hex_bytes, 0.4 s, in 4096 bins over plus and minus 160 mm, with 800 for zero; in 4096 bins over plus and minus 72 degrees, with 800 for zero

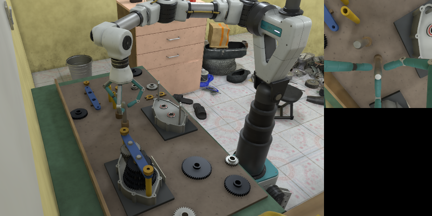R -137 631 865, 0 100 0, 84 0 -54, 28, tips 0 -21 168, 18 10 168, -18 10 168. Base. Camera 1563, 1 57 82, 100 -1 0

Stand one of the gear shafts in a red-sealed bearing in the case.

800800800800800800EDA8008418007C97E28008307E17FF800800800
